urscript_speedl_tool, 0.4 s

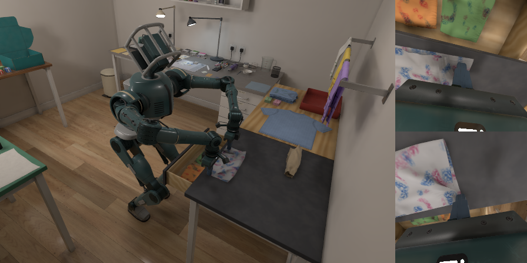R 112 818 832, 1 100 -1, -50 0 -87, 0. L 236 818 1048, -1 100 0, 50 0 86, 0. Base. Camera 1592, 4 57 82, 100 -6 0

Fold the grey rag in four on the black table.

speedl(in_tool([0.000, 0.000, 0.000, 0.00, 0.00, 0.00]), a=5) # right
rq_move(255) # right
speedl(in_tool([0.002, -0.007, -0.017, 0.00, 0.00, 0.00]), a=5) # left
rq_move(255) # left
set_base([0.000, 0.000, 0.000])
